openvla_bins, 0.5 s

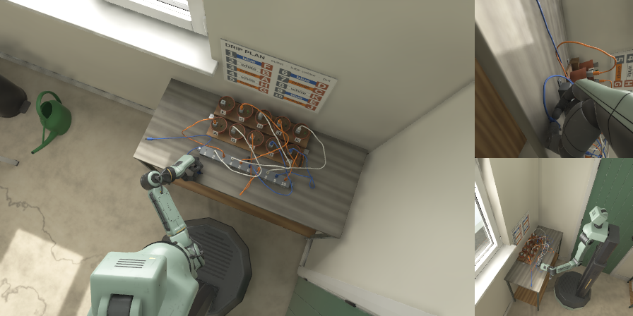R -173 66 1546, 60 40 69, 34 -91 23, 1, tips 22 42 129, 25 68 131, 8 55 76, -13 52 67. Base. Camera 1519, 0 -24 -97

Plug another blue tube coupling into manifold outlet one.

128 128 127 122 145 124 0 128 127 129 128 130 129 128 128 128 128 128 128 128 128 128
